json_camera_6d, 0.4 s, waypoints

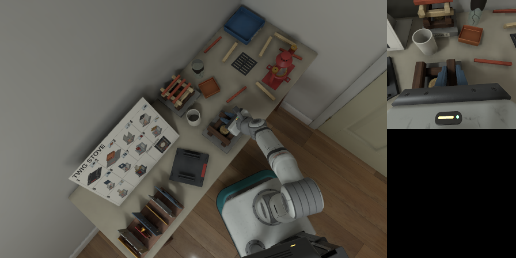R 144 -54 1325, -48 -25 84, 63 -76 14, 21. Camera 1340, -9 -27 -96
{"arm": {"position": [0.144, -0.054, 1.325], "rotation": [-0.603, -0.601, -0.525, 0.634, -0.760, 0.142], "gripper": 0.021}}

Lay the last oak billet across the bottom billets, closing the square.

{"arm": {"position": [0.144, -0.053, 1.328], "rotation": [-0.603, -0.601, -0.525, 0.634, -0.760, 0.142], "gripper": 0.036}}
